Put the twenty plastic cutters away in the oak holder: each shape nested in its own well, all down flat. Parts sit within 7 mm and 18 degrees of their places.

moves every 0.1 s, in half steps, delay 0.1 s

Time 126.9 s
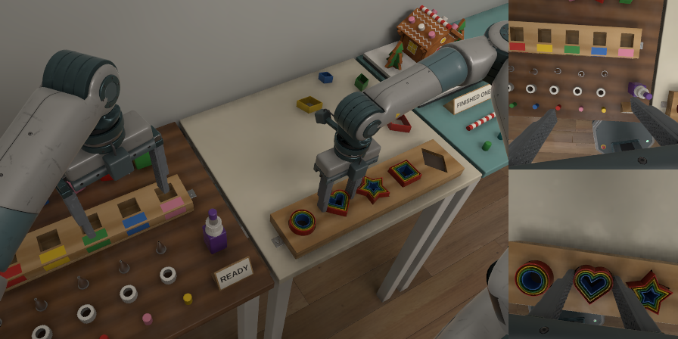C551 R549708397500600500588500548066e625631432 L449656355500600500576500565128e428606275

hold
R499500498500500500510
hold
hold
hold
R502486499
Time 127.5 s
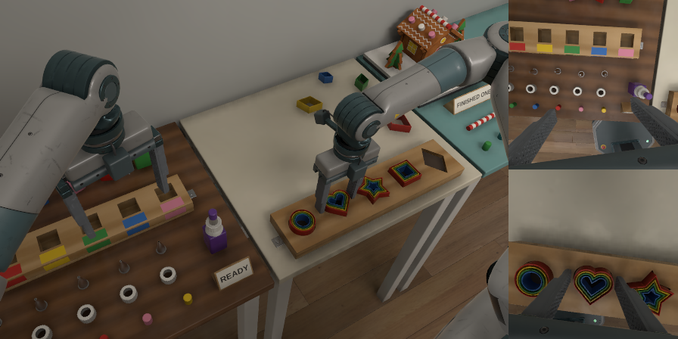C551 R549709397500600500588500548076e625631432 L448656355500600500576500565128e428606275

R503468501
R503456525503500501500
R505460566505498502500
R508472601508498503500
R509484623509498505500
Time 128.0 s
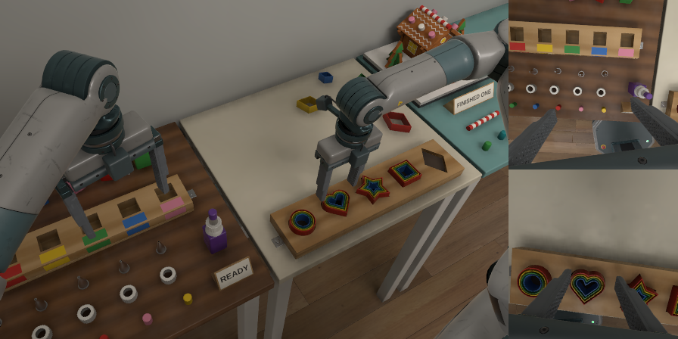C551 R549702404500600502587500549076e628629431 L448656355500600500576500565128e428606275

R511492631511498506461e545508493
R511496631511496506500e539508494
R510498629512496508500e534508493
R510498629514496507500
R511498631514496507500
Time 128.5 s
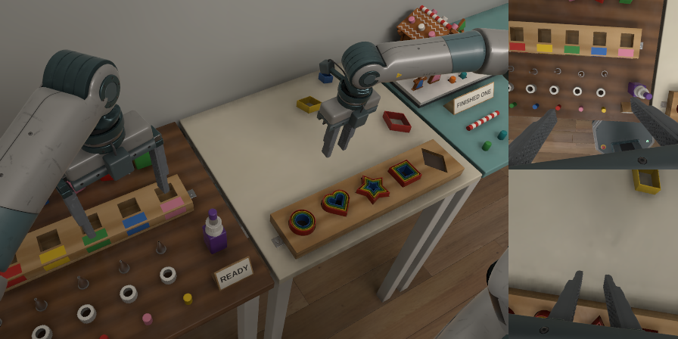C551 R551701432495600508586500551037e639631430 L449656355500600500576500565128e428606275

R511498631514496507500
R510498629515496509500
R508498630515496509500
R508496630515496509500
R509496632515496509500e495508502
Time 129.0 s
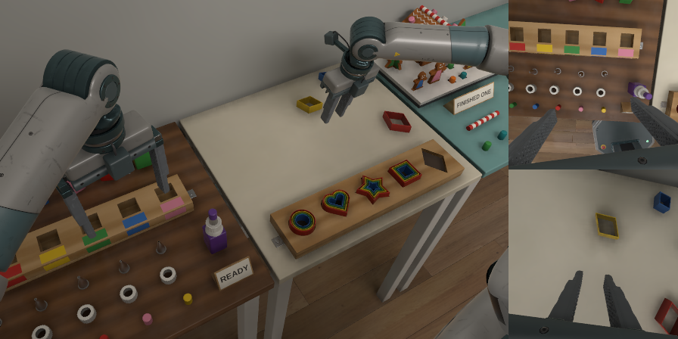C551 R553701462489598517585500553037e643634429 L449656355500600500576500565128e428606275

R508498630515496509500e485502505
R508498630514496507500e478504505
R507498628514496507500
R507498628514496507500
R506504625512496508500
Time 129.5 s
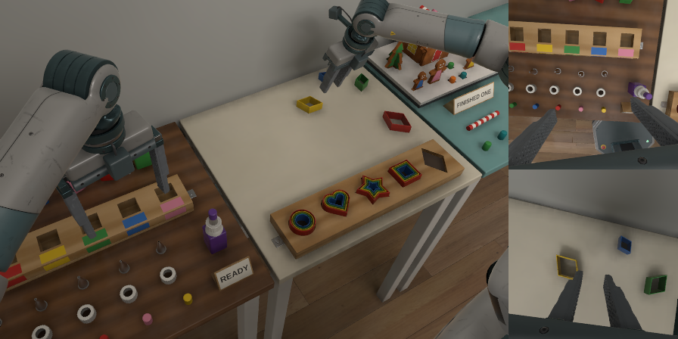C551 R555701491483595525583500556037e641635430 L449656355500600500576500565128e428606275

R506512620511498506500
R505522599509498505500
R504528566
R500524533
hold
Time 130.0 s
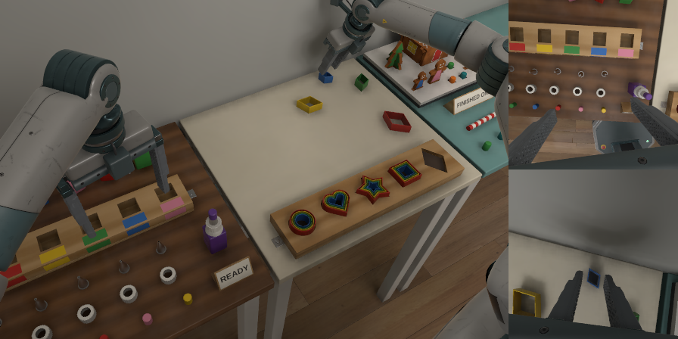C551 R556705513478593529582501558037e631639432 L449656356500600500576500565128e428606275

hold
hold
hold
R499498498
R499504498
R497516497500502500500
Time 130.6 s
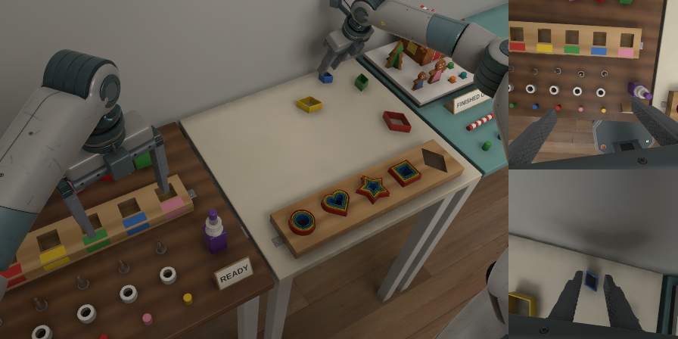C551 R556707514478593530582500558037e630640432 L449656355500600500576500565128e428606275

R496526495
R498526496
R498520496
R501512497
R500504496500500500484
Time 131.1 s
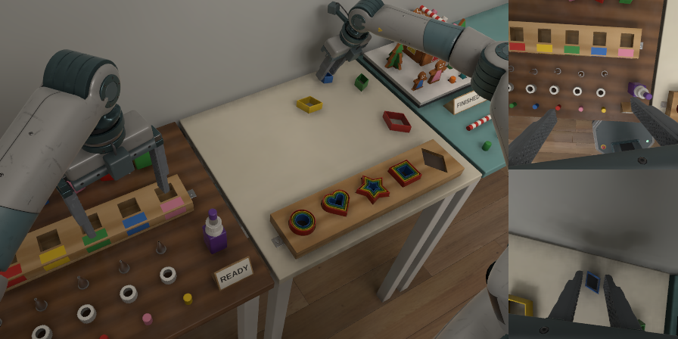C551 R556712514479593530582500557037e630643432 L449656355500600500576500565128e428606275

R501498497
hold
R499494498
hold
hold
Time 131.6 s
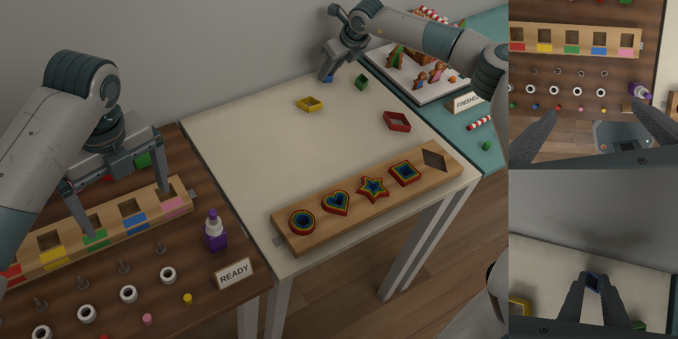C551 R556712514479593530582500557024e629643432 L449656355500600500576500565128e428606275

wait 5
R500496496
hold
R500496496
hold
hold
R498476496
R501454493
R516430473502504499500
R534422449500510500500
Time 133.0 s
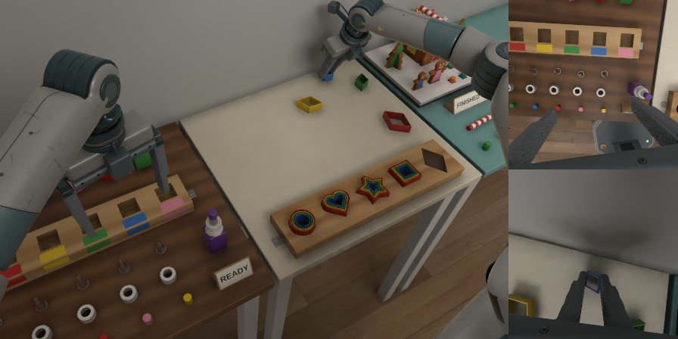C551 R555709514479593530582500557024e630641432 L449656356500600500576500565128e428606275

R552436422500514500500
R566460402498518501500e603476471
R574482392498522501500e606490468
R575494389498524501500e602496463
R576500387497526499500
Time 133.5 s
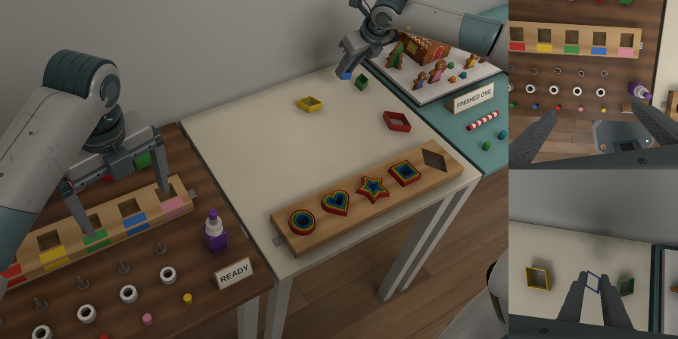C551 R567697498482592534588500547024e650635427 L449656355500600500576500565128e428606275

R574500388497528499500
R576498387497528499500
R576498387497528499500
R576500387498528501500
R576500387498530501500
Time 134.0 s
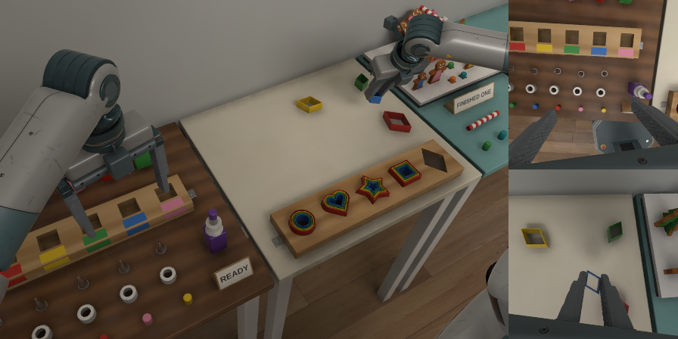C551 R584697474489592537596500528024e670638418 L449656355500600500576500565128e428607275

R577500389497530499500
R577498389497528499500
R576500387497526499500
R576502387497524499500
R573508390497522499500
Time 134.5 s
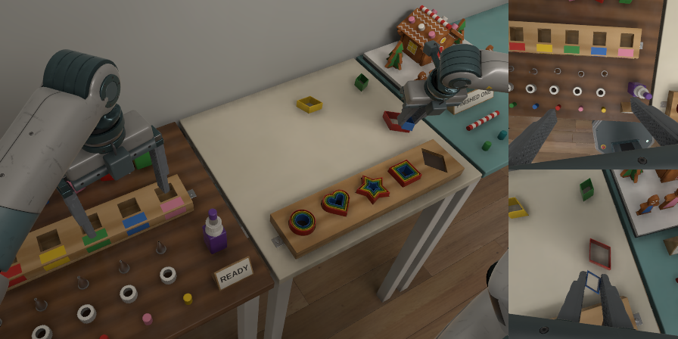C551 R601698450496592538600501507024e686642407 L449656355500600500576500565128e428607275

R569516399497518499500
R551522424497512499500
R532526450497508499500
R515520476
hold
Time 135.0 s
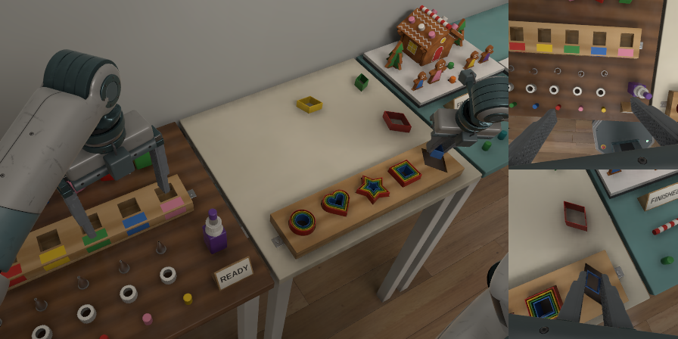C551 R614701431501593537600501495024e697646396 L449656355500600500576500565128e428607275

R501500497500500500500
hold
hold
R501506497
R501514497
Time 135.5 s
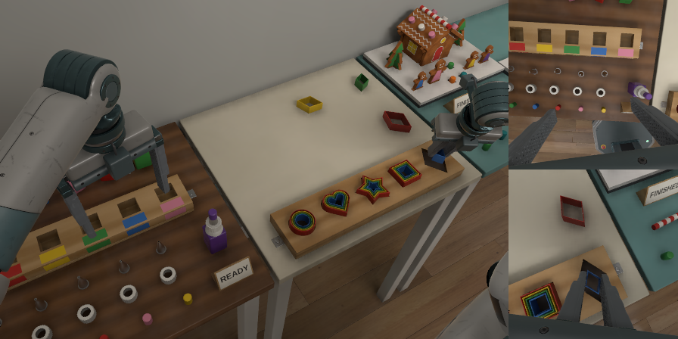C551 R615703430502593537600501494024e698647396 L449656355500600500576500565128e428607275

R501520497500502500500
R499518498
R499512498
R498508496
hold
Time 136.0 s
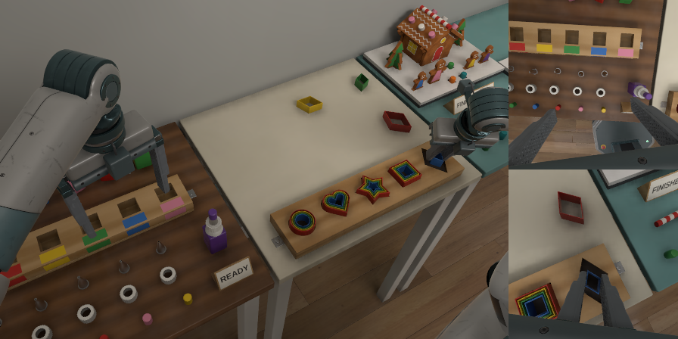C551 R615706430502593537600501493024e698647396 L449656355500600500576500565128e428607275

hold
hold
R499498498502500499520
hold
hold
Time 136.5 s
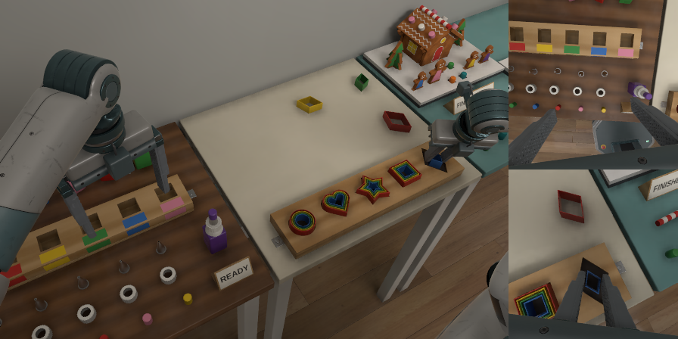C551 R615707430502593537600500493043e698647396 L449656355500600500576500565128e428607275

hold
R501494497
R500478500
R497462508498500501500
R484462538496506502500
R469472573492512501500
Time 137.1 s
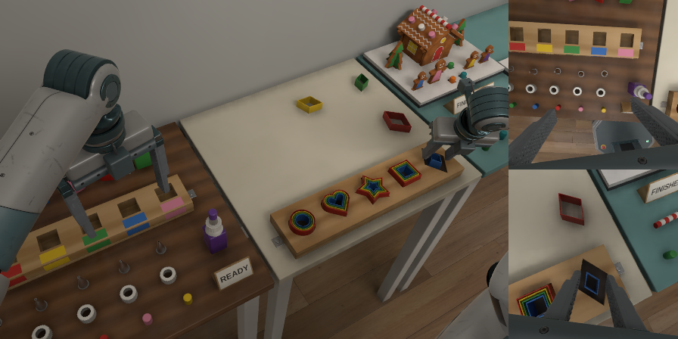C551 R614704431502593537600500493044e697646396 L449656355500600500576500565128e428607275

R458484598489518500500e433474565
R455490606487522501500e426470569
R456494607486524502500e422468566
R455496606486526504500
R456496607486526504500
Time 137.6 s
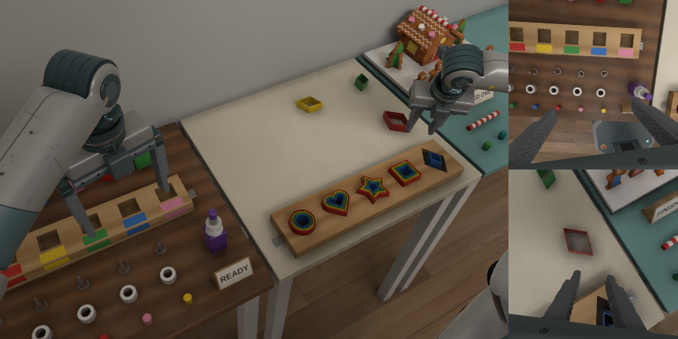C551 R606701451505596528598500480044e684641409 L449656356500600500576500565128e428606275

R456496607485526505500
R456498607485528507500
R456498607485528507500
R456498607488528508500
R456496607488528508500e388486548
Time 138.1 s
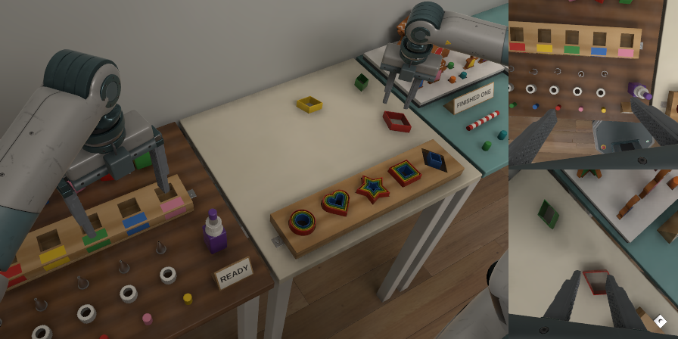C551 R596701475506599514592500460044e665637421 L449656356500600500576500565128e428606275

R455498606488526508500e381486543
R457500605490524507500
R462508596493520508500
R466518585494516507500
R474526569497512503500
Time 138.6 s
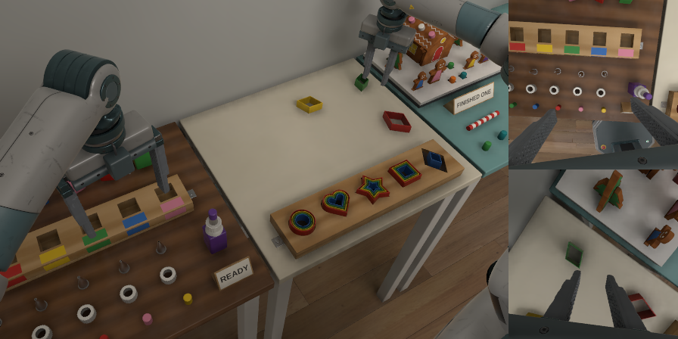C551 R586701498502600502582499443044e639635430 L449656355500600500576500565128e428606275

R481532546499508503500
R491528524
hold
hold
hold
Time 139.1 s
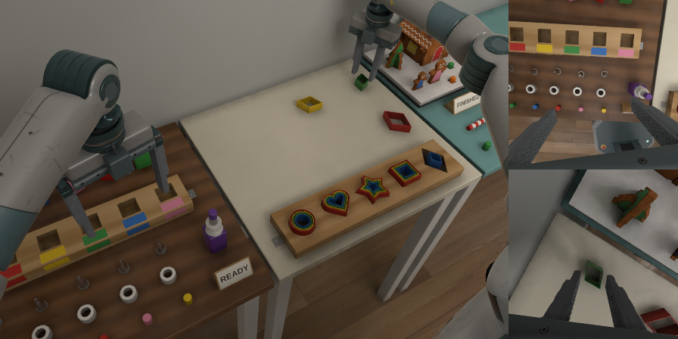C551 R582707508500600499579500439044e622639433 L449656356500600500576500565128e428606275

R501498497
hold
R500504496
R500516496
R502526495
R501526497
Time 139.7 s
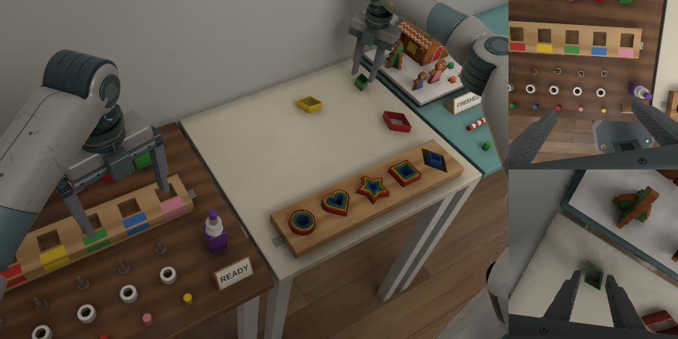C551 R582709508500600500579500439044e623639433 L449656355500600500576500565128e428606275

R501520497
R498512496
R498506496500500500485
R498498496
hold
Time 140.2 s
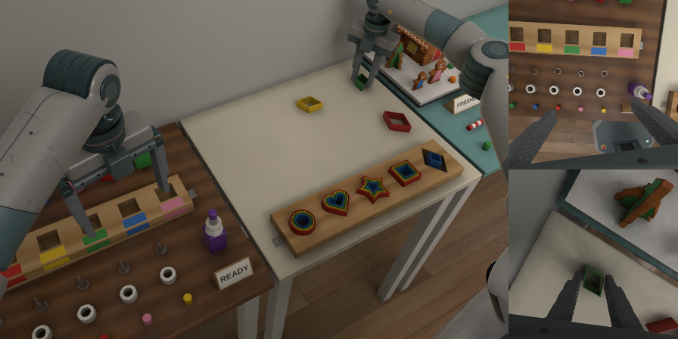C551 R582714509500600500579500439032e623642433 L449656355500600500576500565128e428606275

hold
hold
hold
R500476496
R503456492
R510432474502496499500
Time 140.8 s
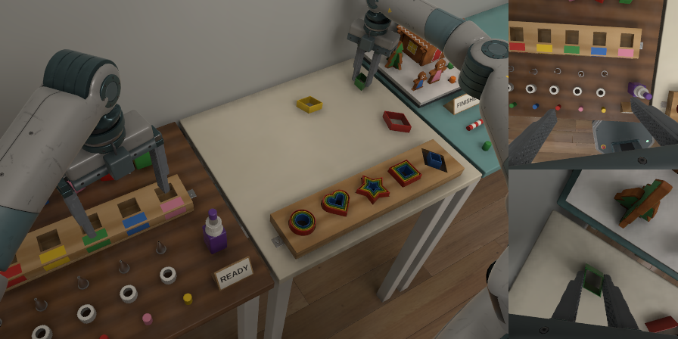C551 R582712509500600500579500439032e623642433 L449656356500600500576500565128e428606275

R519422450500492500500
R531434422500486500500
R538456404498482501500
R543480391498478501500
R545492385498474501500
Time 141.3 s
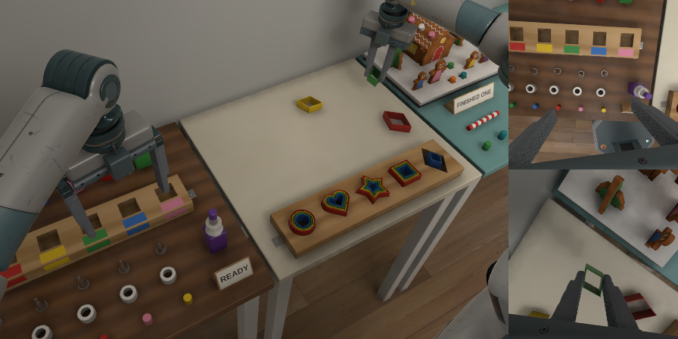C551 R588699495500600501584501446032e640635430 L449656355500600500576500565128e428606275

R545496381498472501500
R545498381496472500500e594506460
R545498381496472500500
R545498381496470500500
R545498381497470499500
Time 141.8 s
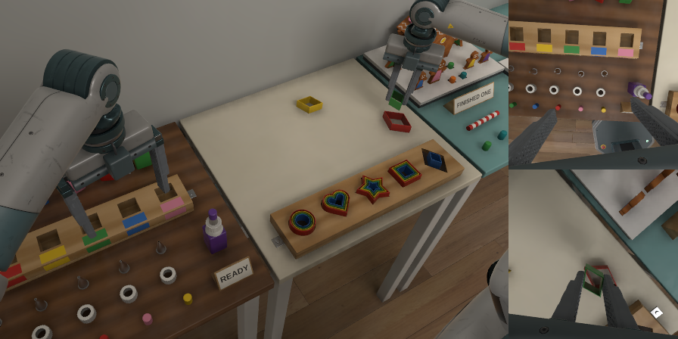C551 R598699470500600501593501464032e665637421 L449656355500600500576500565128e428606275

R545498381497472499500
R545498381498474501500
R545500381497474499500
R545500385497476499500
R543500391497480499500
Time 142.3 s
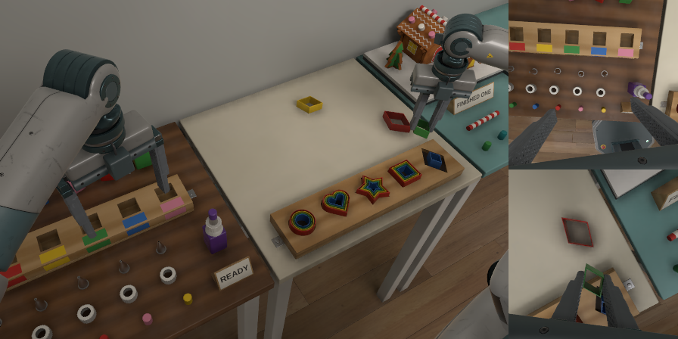C551 R608699445500600501599500485032e684641409 L449656355500600500576500565128e428606275

R535502412
R524504437498492501500
R512502464
R503500483497498499500
hold
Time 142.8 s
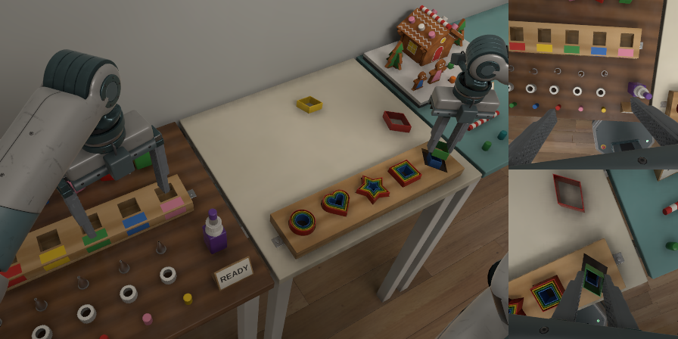C551 R614700430500600500600500493032e694644400 L449656355500600500576500565128e428606275

hold
R501498497
hold
hold
R498500496
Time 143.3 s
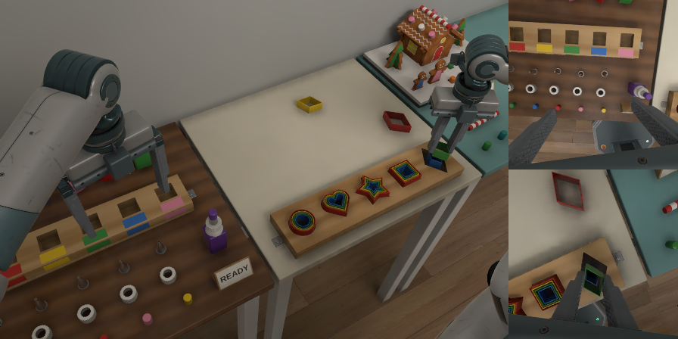C551 R615700430500600500600500493032e693644400 L449656355500600500576500565128e428606275

R497502493500498500500
R496506491501496502500
R499508492
R499510494
R500512496
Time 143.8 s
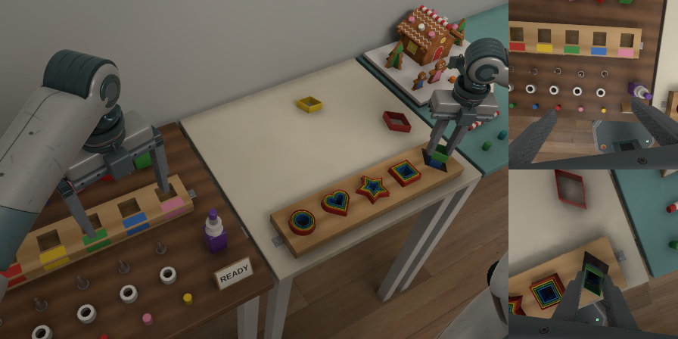C551 R614701429499600500600500494032e694644400 L449656355500600500576500565128e428606275

R499512498
R499512498
R499510498
R502508499500502500500
R503506501500504500500
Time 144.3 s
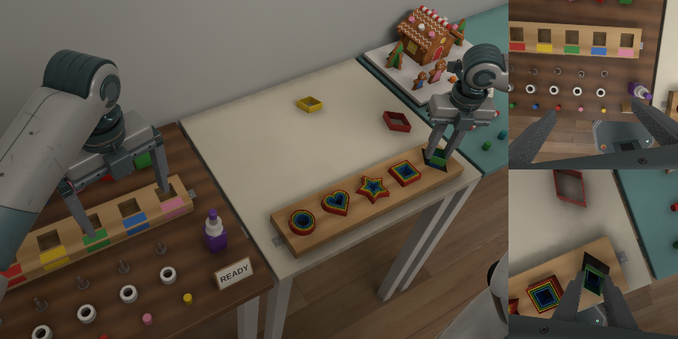C551 R614704429499600500600500494032e694644400 L449656355500600500576500565128e428606275

R503504503
R501502502
R500504500
R499508498
R498510496
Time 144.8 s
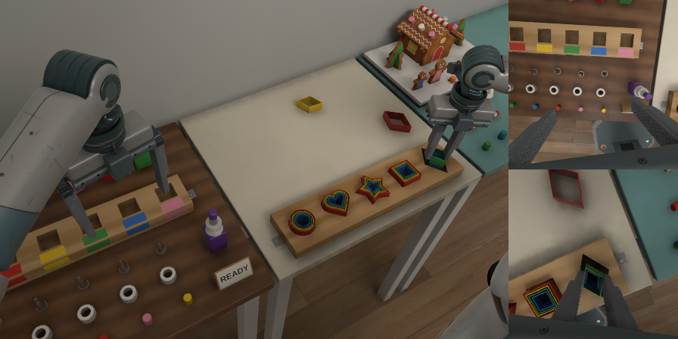C551 R614706429500600500600500493032e694645400 L449656355500600500576500565128e428606275

R500510496
R501510497
hold
R499504498
R499500498
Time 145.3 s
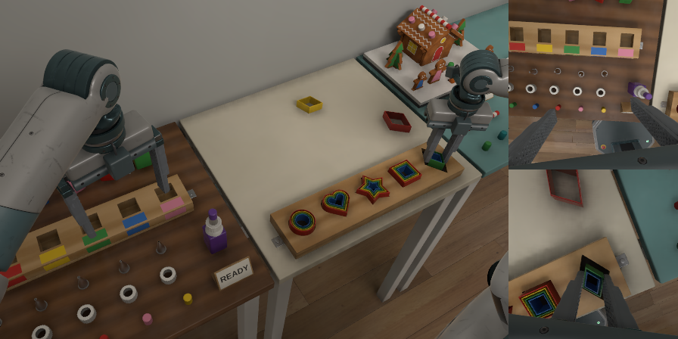C551 R615708429500600500600500493032e694645399 L449656355500600500576500565128e428606275

hold
hold
hold
R499498498500500500520
hold
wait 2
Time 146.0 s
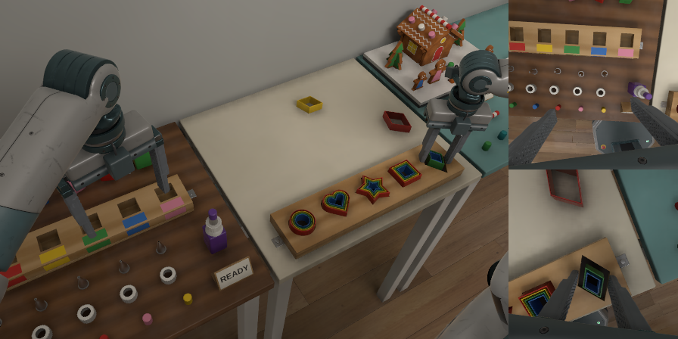C551 R614709429500600499600500493052e694645400 L449656355500600500576500565128e428606275

R500494496
R497478499
R489462505500502500500
R460460529500512500500
R429468552500524500500
R404482569500534500500e404470580
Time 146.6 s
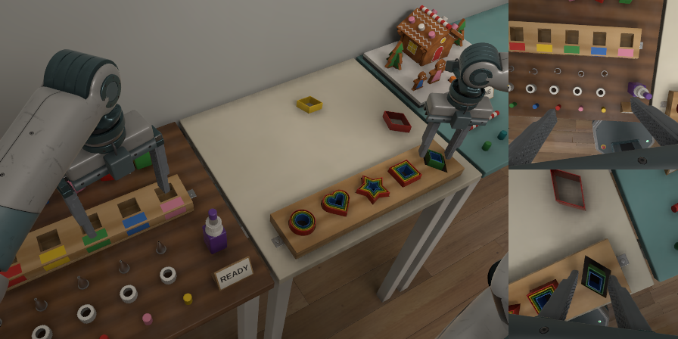C551 R612704431499600499600501491052e692644402 L449656355500600500576500565128e428606275

R396490575502538499500e396464580
R398494575502542499500e395470574
R401496573502544499500e393474565
R402496570503546501500
R404498569503546501500
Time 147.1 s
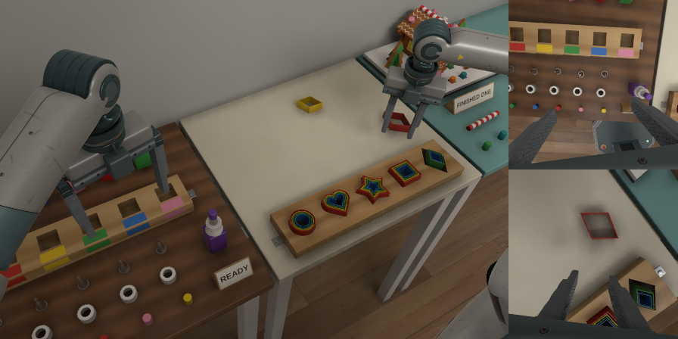C551 R590702447500600499593499462052e670638418 L449656356500600500576500565128e428606275

R406496569503546501500
R406498569503546501500
R406498569503546501500
R402498570503544501500
R399498574503544501500e373490529
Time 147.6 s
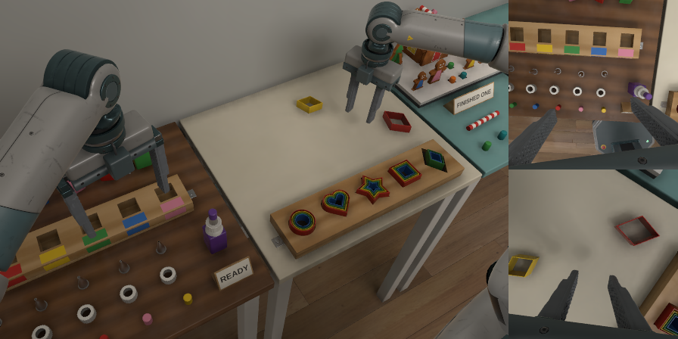C551 R569702463500600499574499432052e647635428 L449656355500600500576500565128e428606275

R398502575503542501500
R401510573503538501500
R410518567503532501500
R433526550503522501500
R459528531503512501500
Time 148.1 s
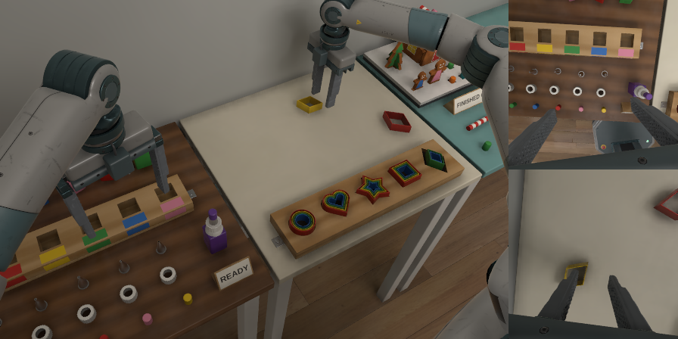C551 R547703479500600499550499413052e619634433 L449656355500600500576500565128e428606275

R484522514
hold
R502500499502500499500
hold
hold
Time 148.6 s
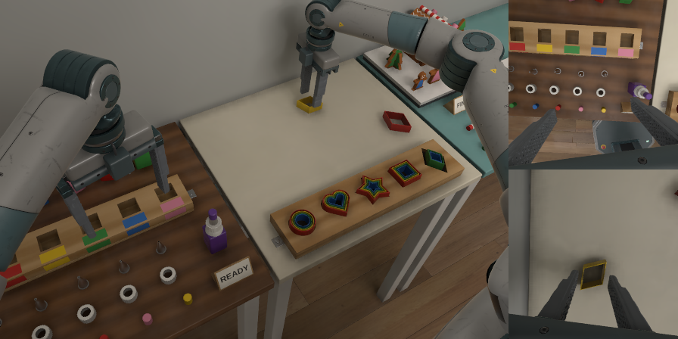C551 R542708483500600500545500411052e611637433 L449656355500600500576500565128e428606274

R501512497
R501524497
R502530499
R502524499
R501516497
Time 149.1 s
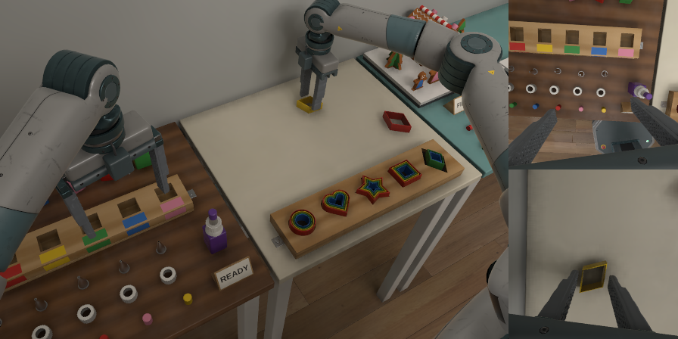C551 R542711483500600500545500411052e611638433 L449656355500600500576500565128e428606274

R501508497500500500485
R501500497
hold
hold
R501476497
R504454494
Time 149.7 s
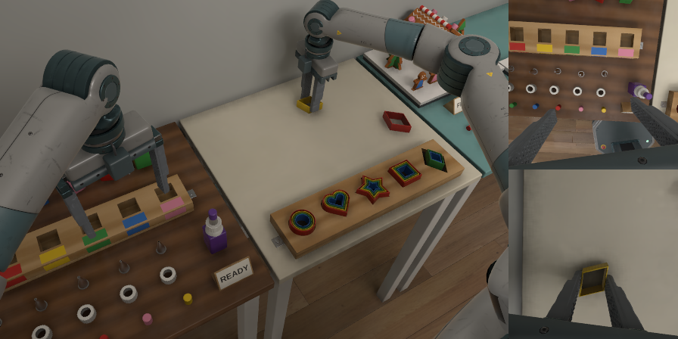C551 R542713483500600500545500411040e610639433 L449656355500600500576500565128e428606274

R522430481501506502500
R547422463501514502500
R576436444500526500500
R591460430500532500500e613478489
R601482422499538498500e623490482
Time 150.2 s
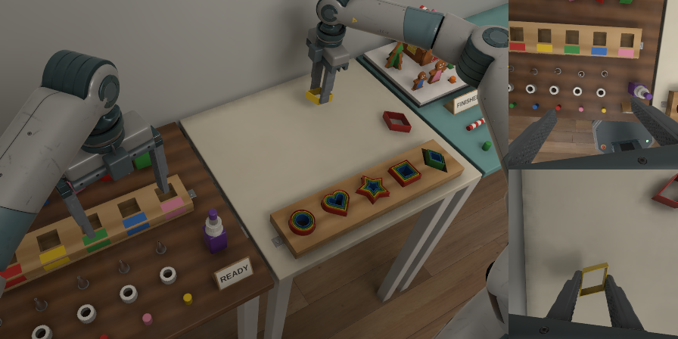C551 R548701478500600501538501408040e621633432 L449656355500600500576500565128e428606274

R604494420497540499500e619496477
R604498418497544499500
R604498420497546499500
R604498420497546499500
R603498421498546501500
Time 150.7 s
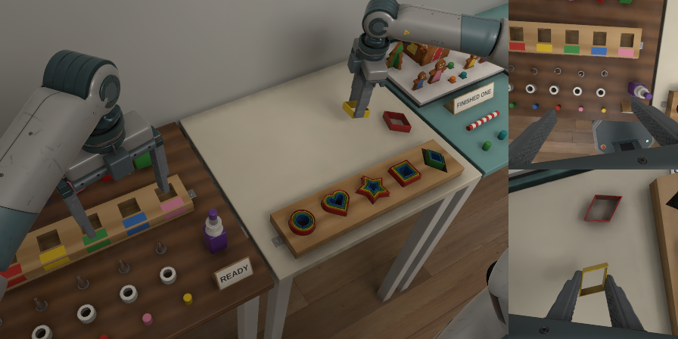C551 R571699462500600501508501400040e649632427 L449656355500600500576500565128e428606275

R602500419498546501500
R604500418497544499500
R604498418497542499500
R604498420497540499500
R603500421497536499500
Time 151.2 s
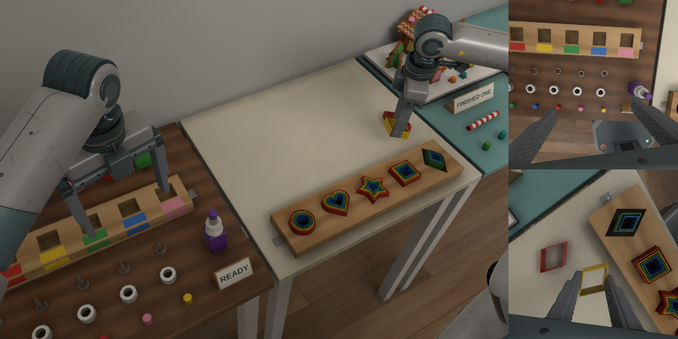C551 R594699445500600501474501403040e674638416 L449656355500600500576500565128e428606275

R595502424497532499500
R576502440497522499500
R553502457
R529502476
hold
